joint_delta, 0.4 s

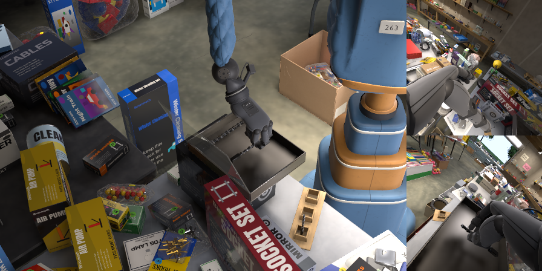R joints -36 128 -17 110 -139 -21 -133, 391 -417 255, 0 2 -100, 71 71 2, 5, tips 17 34 123, 24 56 124, 6 55 125, -13 40 58. L joints 53 13 -12 98 55 -87 62, 581 79 521, -6 -86 -50, -99 -2 16, 96, tips 17 13 122, 29 -106 124, 6 -107 125, -18 -107 121. Torso joints 466. Camera 1415 -425 1311, -70 -10 -71, -8 100 -6

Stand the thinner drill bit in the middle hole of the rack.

R578454492546535462524495t503527489i499487494m500485492r500502499 L500500500500500500500500
